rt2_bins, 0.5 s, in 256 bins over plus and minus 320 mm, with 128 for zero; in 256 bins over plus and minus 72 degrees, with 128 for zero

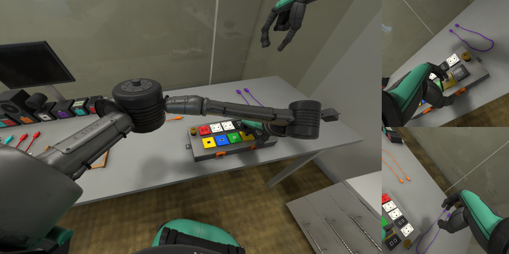R 636 -135 1132, -1 0 -100, 71 70 -1, 33, tips 15 23 125, 23 71 126, 6 71 125, -10 40 66, -22 39 60. L 468 -136 882, 1 -3 -100, -92 -38 0, 50, tips 15 -14 125, 23 -79 126, 6 -79 125, -10 -42 60, -22 -40 55. Base. Head 12 40. Camera 150 18 1264, 64 16 -75, 20 -98 -3

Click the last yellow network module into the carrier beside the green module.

0 128 128 128 128 128 128 167 128 128 128 128 128 128 128 128 128 128 128 128 128 128 128 127 127 116 127 128 128 125 128 128 128 128 128 128 128 128 128 128 128 129 128 128 129 128 128 128 128 128
